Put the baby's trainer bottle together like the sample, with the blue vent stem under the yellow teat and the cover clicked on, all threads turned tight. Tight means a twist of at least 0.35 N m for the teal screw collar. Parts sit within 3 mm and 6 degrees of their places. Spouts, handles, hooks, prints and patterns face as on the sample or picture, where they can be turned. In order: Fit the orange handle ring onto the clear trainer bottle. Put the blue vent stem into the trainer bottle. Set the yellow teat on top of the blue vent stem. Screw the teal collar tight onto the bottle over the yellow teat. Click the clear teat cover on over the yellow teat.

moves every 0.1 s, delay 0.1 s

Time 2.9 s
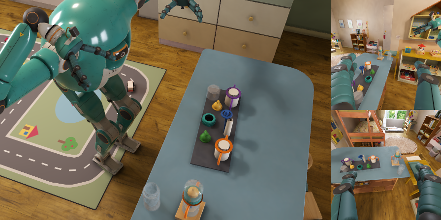C551 R448671430577549460459492409126t500425646i512574647m488574647e363690411 L516686522493507400400501507126t500575645i512426647m488426647e512709649

hold
B501499500
B503495500
B506489500
B509484500
B512479500
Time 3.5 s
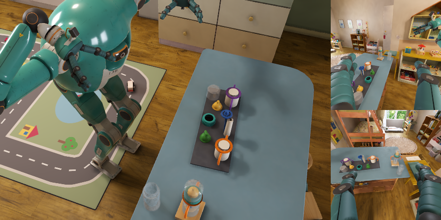C551 R448671428577549460459492409126t500425646i512574647m488574647e363690409 L516686520493507400400501507126t500575645i512426647m488426647e512709647

B514475500
B516471500
B518468500
B519467500
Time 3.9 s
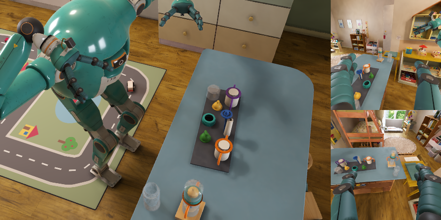C551 R448671415577549460459492409126t500425646i512574647m488574647e362690397 L516686507493507400400501507126t500575645i512426647m488426647e512709634

B520465500
B520464500
B520464500
B519466500
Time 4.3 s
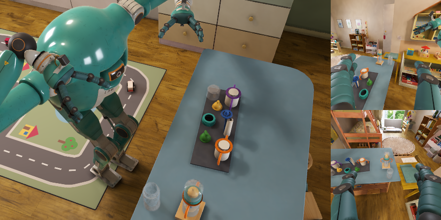C551 R447671397577549460459492409126t500425646i512574647m488574647e361690379 L515686489493507400400501507126t500575645i512426647m488426647e511709616

B519468500
B517470500
B515472500
B513476500
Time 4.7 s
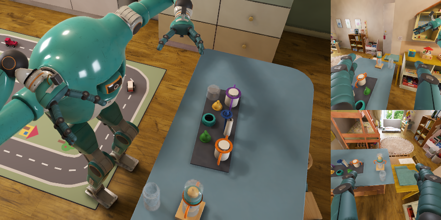C551 R446671380577549461459492409126t500425646i512574647m488574647e360690362 L514686472493507400400501507126t500575645i512426647m488426647e510709600

B511481500
B509486500
B506491500
hold
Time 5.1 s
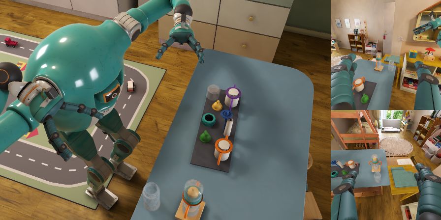C551 R445671370577549461459492409126t500425646i512574647m488574647e360690352 L513686462493507401400501507126t500575645i512426647m488426647e509709589

hold
hold
hold
hold
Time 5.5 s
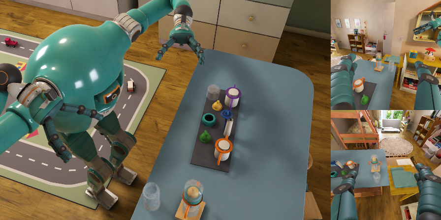C551 R445671369577549460459492409126t500425646i512574647m488574647e360690351 L513686461493507400400501507126t500575645i512426647m488426647e509709588

hold
hold
hold
Le502505498
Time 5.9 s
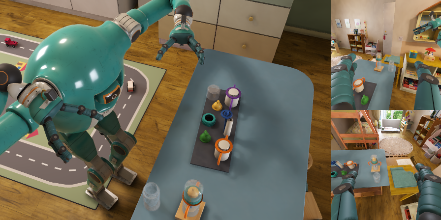C551 R445671369577549460459492409126t500425646i512574647m488574647e360690351 L513686461493507400400501507126t500575645i512426647m488426647e509709588

Le504511496
Le505514494
hold
hold
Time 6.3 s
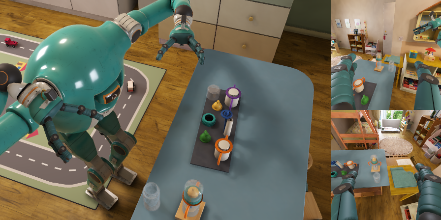C551 R445671369578549460459492409126t500425646i512574647m488574647e360690351 L513686461493507400400501507126t500575645i512426647m488426647e511713587

hold
hold
R503506495500499499500t500504500i500496500m500496500 L505501495502500500500t500496500i500504500m500504500
R505512489500498499500t500512500i500488500m500488500 L511502488504500500500t500488500i500512500m500512500
R508519481500496498500 L518503479507501499500t500488500i500512500m500512500
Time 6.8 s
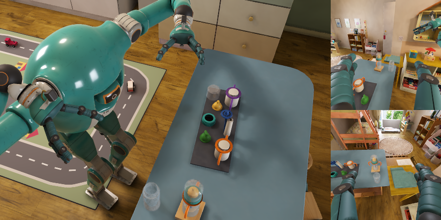C551 R446672368578549461459492409126t500426646i512573647m488573647e359692351 L514687460493508401400501507126t500574646i512427647m488427647e512712586

R510522478500495497500t500510499i500490499m500490499 L523504474510501499500t500490500i500511500m500511500
R508518484500496498500t500507499i500490499m500490499 L519503480508500499500t500493500i500511500m500511500e509453486
R505511491500498499500t500506500i500496500m500496500 L512502489505499499500t500494500i500511500m500511500
R503506495500498499500t500506500i500495500m500495500 L507502493504499500500t500494500i500510500m500510500
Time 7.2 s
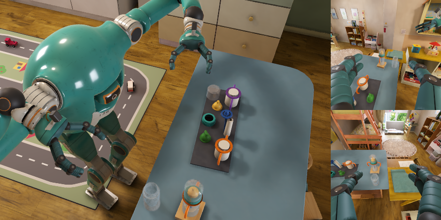C551 R450681360581547466464493407101t500439645i512558647m488558647e356704351 L522688451492520402400501509102t500561646i512442647m488442647e518694580

R503506495t500498501i500496501m500496501 L506502493504500500500t500494500i500504500m500504500
R503507494500499499500t500509502i500486501m500486501 L508501492503500499500t500493500i500503500m500503500
R503507494501499499500t500502500i500499500m500499500 L508500493503500499500t500500501i500503500m500503500
R503507494500498499500t500504500i500498500m500498500 L507501493503500500500t500489500i500513499m500513499e509499491
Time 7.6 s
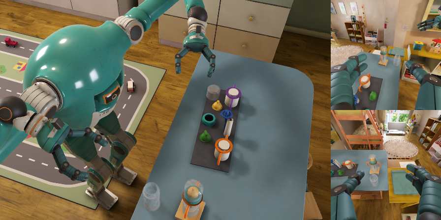C551 R451683358583546467466494406091t500443646i512552647m488552647e355709352 L526689448493525404400502508086t500553646i512450647m488450647e518684577

R503507494500498499500t500499498i500505499m500505499 L506502492503500500500t500497499i500501500m500501500e512505490
R503507494500499499500t500499499 L506502492504500500500t500489499i500506500m500506500
R504510492500498499500 L508502491505500499500t500502499i500494500m500494500
R509521484500495497500 L516504483510500499500
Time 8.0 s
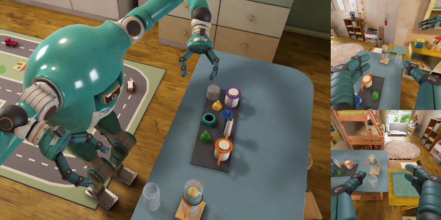C551 R453686355584545469469495405088t500446646i512552647m488552647e354713353 L529690444492530405400501508074t500547646i512456647m488456647e523686573

R514532476501493496500 L522505476515500498500
R516538475501493496500 L522506473518500498500
R515539480501492495500 L521506476519500498500
R513538487501492495500 L518506480518500498500
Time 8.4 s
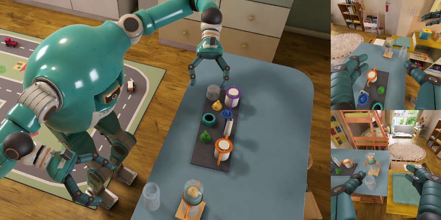C551 R458699346589541478477497403090t500446645i512553646m488553646e352727357 L537692435493549413400501509080t500549645i512452647m488452647e536692555

R512538492500492495500 L515506483518500497500
R512538498500492495500 L514505485518500497500
R511538502501493495500 L512505486518500498500
R511539507501492495500 L510506487518500498500
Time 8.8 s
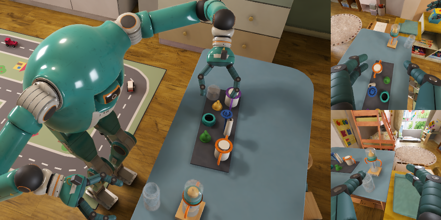C551 R464716342593534489489499401090t500446645i512553646m488553646e352741364 L544695428494571430401502510080t500549645i512452646m488452646e542688535

R510539512500492496500 L510506488518500498500
R508538517500493496500 L509507489518500498500
R506537521501493496500 L508509490518500497500e494482462
R504536524501494497500 L508513490518500497500e492482463
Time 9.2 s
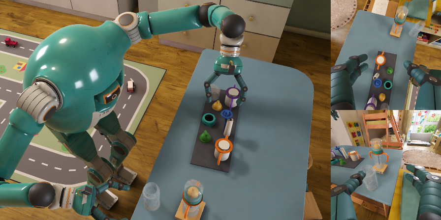C551 R469734347596528500501500400090t500446645i512553646m488553646e352754374 L549699423495587452401501511080t500549645i512452646m488452646e542682516

R503534525500495497500 L508516490518500498500
R502531524500496498500 L508524490518500498500
R500525520500498499500 L508532490517501498500
R499519516500499499500 L507538491515501498500
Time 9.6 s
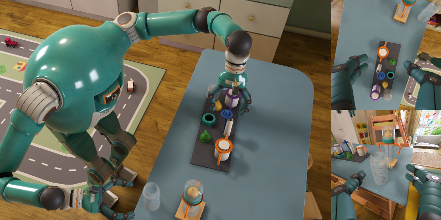C551 R470749358597523508508500400090t500446645i512553646m488553646e351763385 L552707419497598478401500512080t500549645i512452646m488452646e538677499

R499514512 L505542493512500498500
R500508507500499500500 L503543495508500499500
R500503503 L503542497505500499500
R500501501 L502540498503500499500
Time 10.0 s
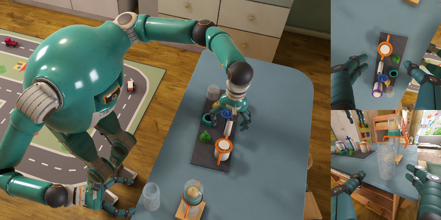C551 R470756364597522509510500400090t500446645i512553646m488553646e350765391 L555725416499600497401499513080t500549645i512452646m488452646e536683488

L500537499
L500525500
L500513500500500500500
L500506500
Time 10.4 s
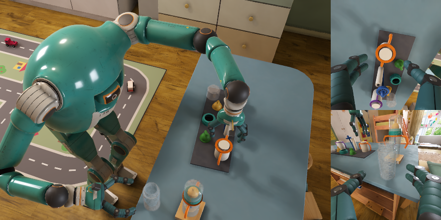C551 R470756364597522510510500401090t500446645i512553646m488553646e350765392 L555740416500600500401500513080t500549645i512452646m488452646e537690488

L500503500
L500501500
hold
hold
R502502501500502500500t500506500i500495500m500495500 L500507499t500498500i500502500m500502500
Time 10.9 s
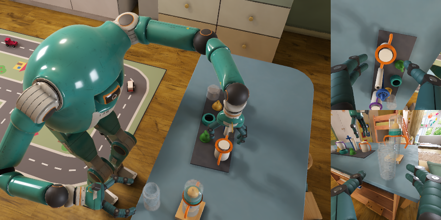C551 R470756364597522510510500401090t500446645i512553646m488553646e350765392 L555742416500600500401500513080t500549645i512452646m488452646e537691488

R504504502500505500500 L500515499
R507507504500509500500t500503500i500499500m500499500 L500522500t500499500
R510510505500512500500t500503500i500498500m500498500 L499524500
R515512505500514500500t500499500i500498500m500498500 L499520500
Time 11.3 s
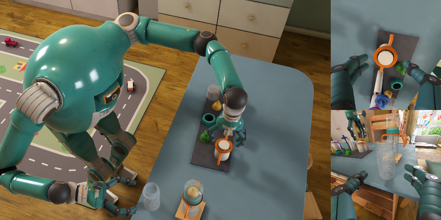C551 R472758365597523502502500400081t500451645i512549646m488549646e351767395 L555748416500600500401500513078t500548645i512453646m488453646e538694488

R519512504500514500500t500500501i500497500m500497500 L500513500
R522510501500510500500t500505500i500493500m500493500 L501507500
R523508498500506500500t500501500i500498500m500498500 L500503500
R519506497t500506499i500496500m500496500
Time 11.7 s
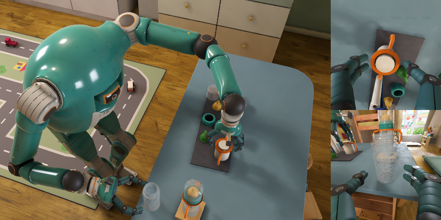C551 R480763366596522484484500401078t500451646i512546646m488546646e362778408 L555755416500600500401500513077t500548645i512453646m488453646e538698488

R513504498t500499500i500502500m500502500 L500501500
R507502499
R503501499t500497500i500503500m500503500
hold
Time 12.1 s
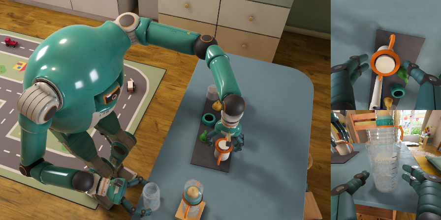C551 R486765365596523482481500402074t500454646i512545646m488545646e369781409 L555755416500600500401500513077t500548645i512453646m488453646e538698488

hold
R500500500t500505500i500495500m500495500 Lt500497500i500504500m500504500
Lt500496500i500505500m500505500
Rt500505500i500495500m500495500 Li500505500m500505500
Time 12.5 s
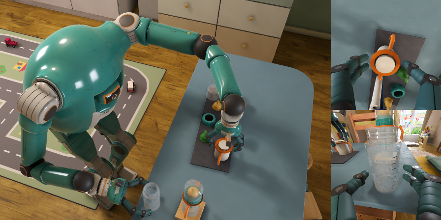C551 R486765365596523482481500402073t500454645i512545646m488545646e370781409 L555755416500600500401500513075t500547645i512455646m488455646e538698488

Rt500505500i500495500m500495500 Lt500496500i500505500m500505500
Rt500505500i500495500m500495500 Lt500495500i500505500m500505500
Rt500505500i500495500m500495500 Lt500495500i500505500m500505500
Rt500505500i500495500m500495500 Lt500495500i500505500m500505500
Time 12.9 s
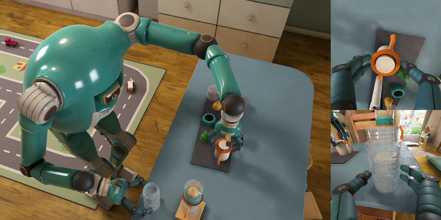C551 R486765365596523482481500402062t500460645i512539646m488539646e370781409 L555755416500600500401500513064t500541645i512461646m488461646e538698488

Rt500505500i500495500m500495500 Lt500495500i500505500m500505500
Rt500505500i500495500m500495500 Lt500501500i500505500m500499500
Rt500499500i500495500m500500501 Lt500496500i500502500m500503500
Rt500502500i500499500m500498500 Lt500491499i500505499m500506499
Rt500507498i500496499m500495499 Lt500487498i500507499m500509499
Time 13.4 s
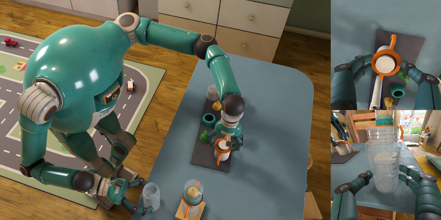C551 R486765365596523482481500402055t500463646i512534647m488536647e370781409 L555755416500600500401500513060t500540645i512464647m488462647e538698488

Rt500513498i500494499m500492499 Li500508499
Ri500492499m500492499 Lt500488498i500509499m500510499
Rt500512498i500491499m500491499
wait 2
R501494503500499500500
R504489509500497500500
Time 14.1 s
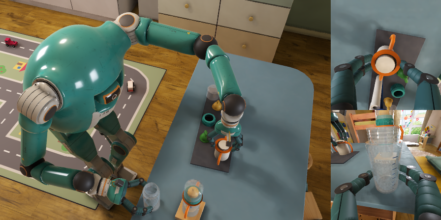C551 R486765365596523482482500402052t500465645i512534647m488535647e370781409 L555755416500600500401500513058t500538645i512464647m488463647e538698488

R509490521500492500500
R514494532500487500500
R517497539500484500500
R519499543500483500500 L500499500
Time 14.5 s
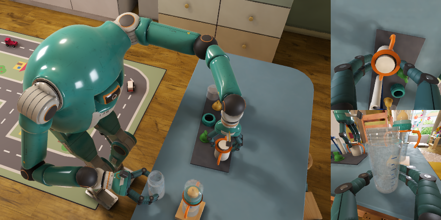C551 R491761376597523496496500400052t500465645i512534647m488534647e372781405 L555755416500600500401500513058t500538645i512464647m488463647e538698488

R519500543500483500500 L500495500
R519500543500484500500 L500490500
R519500544500486500500 L497486500500498500500
R519500544500487500500 L494484501500497500500
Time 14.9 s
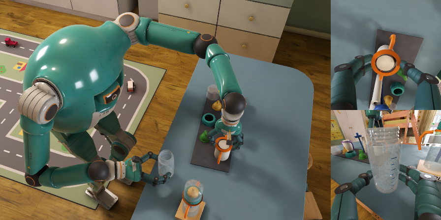C551 R500761396595523520521500402052t500465645i512534647m488534647e377781398 L555752416500600500401500513058t500538645i512464647m488463647e538697488

R519500543500487500500 L490483502500495500500
R519501541500489500500 L487482502500493500500
R516504536500491500500 L483483502500491500500
R511508527500493500500 L479486504500489500500
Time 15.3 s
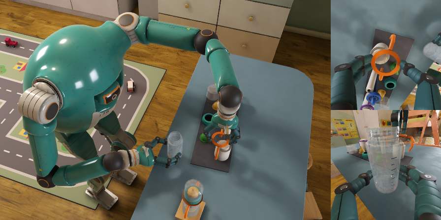C551 R509762415590522537538500407052t500465645i512534647m488534647e388782398 L550744416500600500400500504058t500538645i512464647m488463647e538693489

R506509514500496500500 L477490504500488500500
R502508504500498500500 L477490503500488500500
R500505500 L477491503500488500500
R500503500t500509499i500493499m500493499 L477492503500488500500
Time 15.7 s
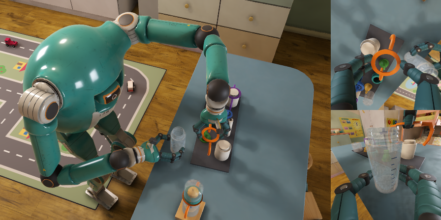C551 R511765421588522541543500410052t500465645i512534647m488534647e391783399 L540739418500600500401500485058t500538645i512464647m488463647e539690491

R500501500t500503500i500498500m500498500 L478493504500488500500
R500500500t500499500i500501500m500501500 L478493504500488500500
Rt500498500i500502500m500502500 L478493503500488500500
Rt500497500i500503500m500503500 L478494503500488500500e498491499
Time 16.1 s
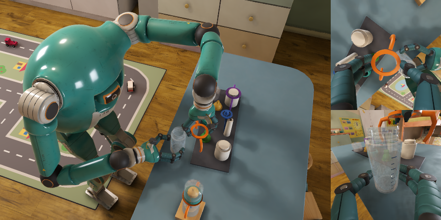C551 R511765421588523542543500410054t500464646i512535647m488536647e391783398 L530736419501600500405501467058t500538645i512464647m488463647e539688492

R500500500500502500500t500496500i500504500m500504500 L477495503500488500500
R500500501500505500500t500494500i500506500m500506500 L478496504500488500500
R499500501500507500500 L478498504500488500500
R499499501500509500500 L480499503500489500500
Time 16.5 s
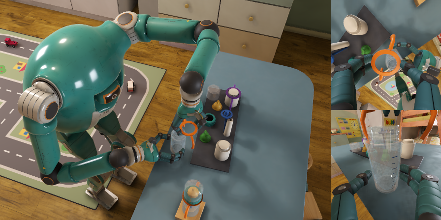C551 R511765421590523537538500408064t500459646i512540647m488540647e390783401 L520734421501600500413501450058t500538645i512464647m488463647e538685492

R499499500500507500500 L482503502500490500500
R500499500500505500500 L486507502500492500500
L491508501500495500500
L496507500
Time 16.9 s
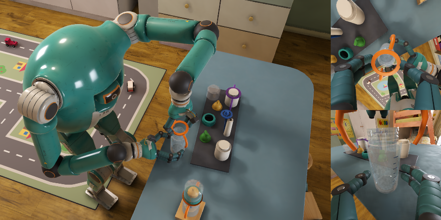C551 R511765421593523529529500404067t500457646i512541647m488542647e389785410 L513736422502600500421501439058t500538645i512464647m488463647e538684491

L498506500
L500505500
L500503500
L500502500
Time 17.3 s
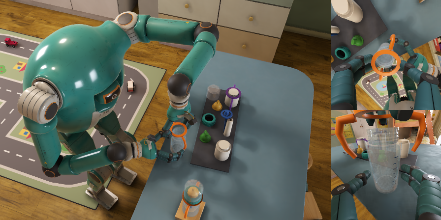C551 R511765421593523529529500404067t500457646i512541647m488542647e389785411 L512738422501600500421501438058t500538645i512464647m488463647e538686491

Rt500504500i500496500m500496500
Rt500505500i500495500m500495500
Rt500505500i500495500
Rt500505500i500495500m500495500
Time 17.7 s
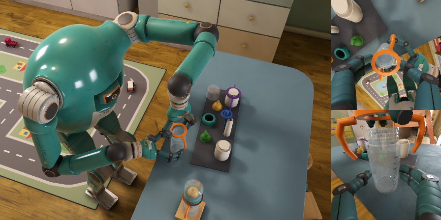C551 R511765421593523529529500404061t500460646i512538647m488539647e389785411 L512738422501600500421501438058t500538645i512464647m488463647e538686491

Rt500505500i500495500m500495500
Rt500505500i500495500m500495500
Rt500499500i500500499m500495500
Rt500503499i500498499m500498499
Rt500508499i500494499m500495499
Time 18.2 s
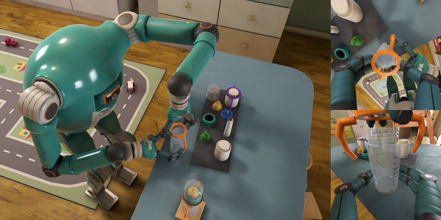C551 R511765421593523529529500404055t500463646i512535647m488535647e389785411 L512738422501600500421501438058t500538645i512464647m488463647e538686491

Rt500513498i500491499m500493499
Rt500513498m500492499
Ri500491499m500491499
Ri500490499
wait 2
L501502501500501500500
L501504502500503500500
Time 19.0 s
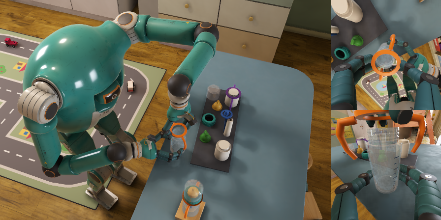C551 R511765421593523529529500404052t500465646i512535647m488534647e389785411 L512738422501600500421501438058t500538645i512464647m488463647e538686491

L501504502500503500500
L500503501500503500500
L500505500
L500508500
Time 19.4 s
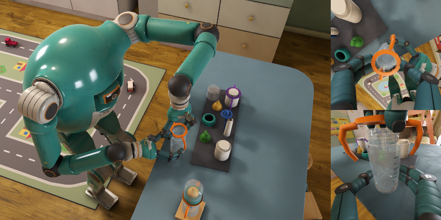C551 R511765421593523529529500404052t500465646i512535647m488534647e389785411 L512740423501600500419501442058t500538645i512464647m488463647e538687491

L500510500
L500510500
L500508500
L500507501t500488499i500507499m500511499
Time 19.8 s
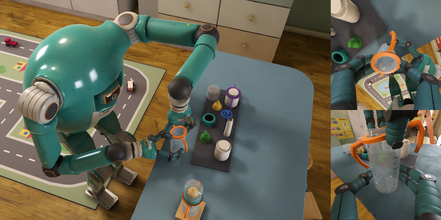C551 R511765421593523529529500404052t500465646i512534647m488534647e389785411 L512744422501600500418501442055t500538645i512468646m488463647e538689491

L500506501t500489499i500509499m500507499
hold
L500506500t500489498
Li500508499
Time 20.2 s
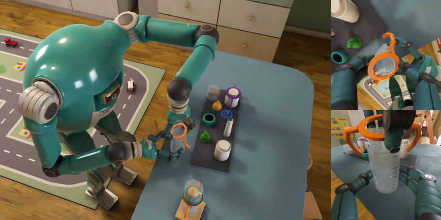C551 R511765421593523529529500404052t500465646i512534647m488534647e389785411 L512744422502600500418502442047t500533645i512469646m488469646e538689491

L500500500500500500500
L501500500
hold
hold
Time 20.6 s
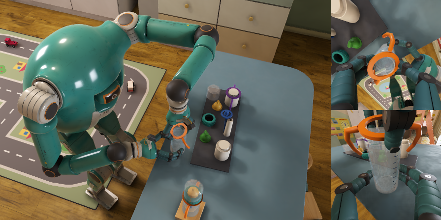C551 R511765421593523529529500404052t500465646i512534647m488534647e389785411 L512744422503600501418503442047t500533645i512469646m488469646e538689491

hold
Lt500490498
Lt500496500i500504500m500503500
Lt500501500i500499500m500499500
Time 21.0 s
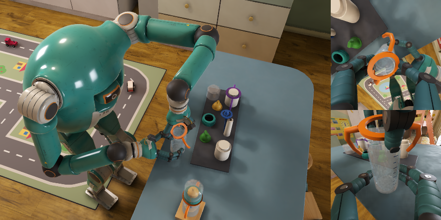C551 R511765421593523529529500404052t500465646i512534647m488534647e389785411 L512744422503600501418503442047t500533645i512469646m488469646e538689491

Lt500502500i500498500m500498500
Lt500503500i500496500m500496500
Lt500503500i500495500m500495500
Lt500503500
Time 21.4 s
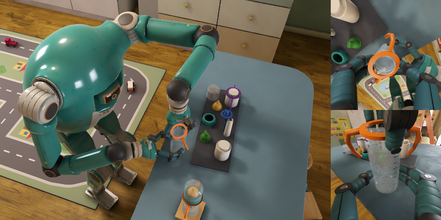C551 R511765421593523529529500404052t500465646i512534647m488534647e389785411 L512745422503600501418503442052t500536645i512468646m488468646e538689491

Li500497500m500497500
hold
Lt500510499i500490500m500490500
L500499500t500512500
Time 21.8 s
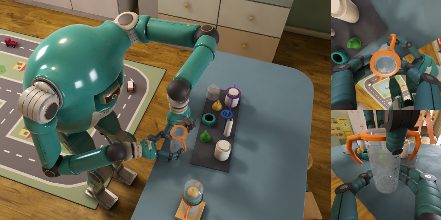C551 R511765421593523529529500404052t500465646i512534647m488534647e389785411 L512745422503600500418502442058t500539645i512464646m488464646e538689491

L500498500t500509500
Lt500502500i500496500m500496500
hold
hold
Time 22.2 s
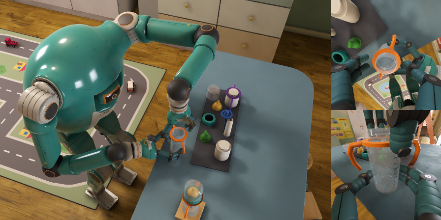C551 R511765421593523529529500404052t500465646i512534647m488534647e389785411 L512744422503600500418502442077t500549645i512454646m488454646e538689491

L499503500t500498500i500500501m500500501
L499505500t500495500i500505500m500505500
L499504500t500494500
Lt500495500i500505500m500505500
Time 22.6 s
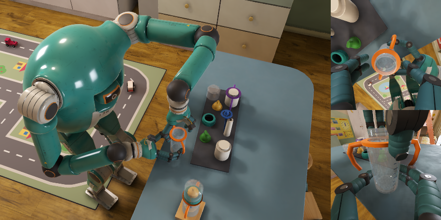C551 R511765421593523529529500404052t500465646i512534647m488534647e389785411 L512745422503600501418503442073t500546645i512456646m488456647e538690491

Lt500495500i500505500m500505500
Lt500495500i500505500m500505500
Lt500495500i500505500m500505500
Lt500495500i500505500m500505500
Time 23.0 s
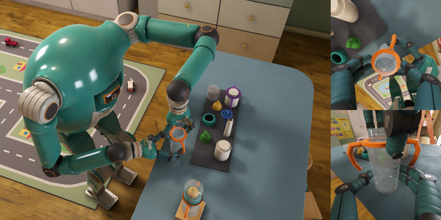C551 R511765421593523529529500404052t500465646i512534647m488534647e389785411 L512745422503600500418502442061t500540645i512462646m488462646e538690491

Lt500499500i500501500m500501500
Lt500495500i500503500m500503500
Lt500492499i500506499m500505499
Lt500490499i500507499m500507499
L500500500500497500500i500508499m500508499
L500500500500494500500t500493499i500506500m500506500
Lt500498500i500502500m500502500
Lt500501500i500499500m500499500
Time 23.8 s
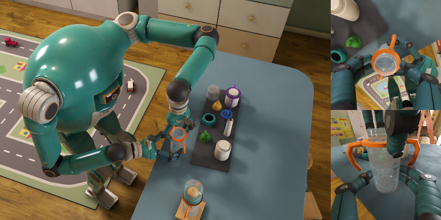C551 R511765421593523529529500404052t500465646i512534647m488534647e389785411 L512745422503600501421502439059t500538645i512463646m488463646e538690491

Lt500502500i500498500m500497500
Lt500503500i500496500m500496500
Lt500504500i500495500m500495500
Lt500506500i500494500m500494500
hold
